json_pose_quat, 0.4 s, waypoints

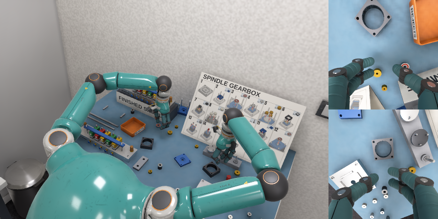R 477 -276 115, 0 0 -100, 90 -43 0, 16, tips 0 -17 146, 12 16 147, -12 17 147. L 556 75 82, 0 0 -100, 43 90 0, 32, tips 0 25 145, 12 -24 147, -12 -24 146. Base. Camera -378 -455 1014, 69 38 -62, 53 -85 7
{"right": {"position": [0.477, -0.276, 0.115], "rotation": [0.002, 0.846, 0.532, 0.001], "gripper": 0.016, "thumb": [0.000, -0.017, 0.146], "index": [0.012, 0.016, 0.147], "middle": [-0.012, 0.017, 0.147]}, "left": {"position": [0.556, 0.075, 0.082], "rotation": [0.001, -0.221, -0.975, 0.000], "gripper": 0.032, "thumb": [0.000, 0.025, 0.145], "index": [0.012, -0.024, 0.147], "middle": [-0.012, -0.024, 0.146]}, "base": [0.000, 0.000, 0.000]}

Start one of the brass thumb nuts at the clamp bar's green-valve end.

{"right": {"middle": [-0.012, 0.016, 0.147]}, "left": {"position": [0.593, 0.043, 0.064], "rotation": [-0.003, -0.096, -0.995, 0.004], "gripper": 0.033, "thumb": [0.000, 0.026, 0.145], "middle": [-0.012, -0.024, 0.147]}}
